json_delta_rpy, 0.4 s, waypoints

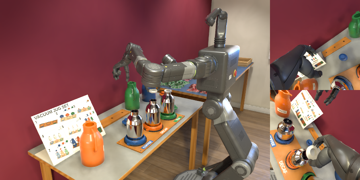R 365 157 296, -1 0 -100, 86 51 -1, 52, tips 15 11 124, 24 78 126, 6 77 125, -10 41 58, -22 41 52. L 482 340 402, 1 -1 -100, -100 0 -1, 67, tips 15 -6 124, 24 -88 125, 6 -88 125, -10 -41 66, -22 -39 60. Base. Camera -417 1425 811, 56 -76 -33, -81 -59 -2

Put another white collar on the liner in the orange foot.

{"right": {"position": {"x": 0.0, "y": -0.6, "z": -29.9}, "grip": 0.38, "thumb": {"thumb_x": 0.9, "thumb_y": 7.7, "thumb_z": 0.2}, "index": {"index_x": -0.9, "index_y": -4.7, "index_z": -0.5}, "middle": {"middle_x": 0.0, "middle_y": -3.6, "middle_z": -0.7}, "ring": {"ring_x": 0.3, "ring_y": -0.2, "ring_z": 0.3}, "little": {"little_x": 0.5, "little_y": -0.4, "little_z": 0.1}}, "left": {"position": {"x": 0.1, "y": -0.1, "z": 0.0}, "thumb": {"thumb_x": 0.0, "thumb_y": -0.3, "thumb_z": 0.0}, "index": {"index_x": 0.0, "index_y": -0.2, "index_z": 0.0}, "ring": {"ring_x": -0.1, "ring_y": -0.1, "ring_z": -0.8}, "little": {"little_x": 0.2, "little_y": 0.0, "little_z": 0.0}}, "base": {"forward": 0.0, "left": 0.1, "turn_left": 0.0}}
